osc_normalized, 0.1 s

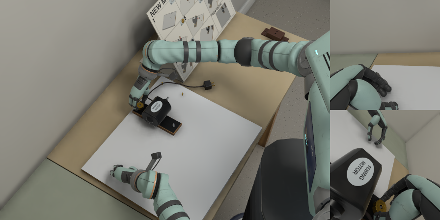R 572 -305 47, 0 1 -100, 63 77 0, 9, tips 10 24 104, 14 55 105, 6 37 64. L 586 -68 33, 6 -62 -78, -100 -8 -2, 20, tips 12 -23 104, 17 -55 105, 3 -56 105. Base. Camera 393 618 1336, 6 -58 -82, -99 -10 0

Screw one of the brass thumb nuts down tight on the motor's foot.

[0.000, 0.000, 0.000, 0.000, 0.000, 0.000, 0.70, 0.002, -0.020, -0.001, 0.000, 0.020, 0.000, 0.000, 0.000, 0.000, 0.000, 0.000, 0.000, 0.000, 0.000, 0.000, 0.26, 0.000, 0.000, 0.000, 0.000, 0.000, 0.000, 0.000, 0.000, 0.000, 0.000, 0.000, 0.000]
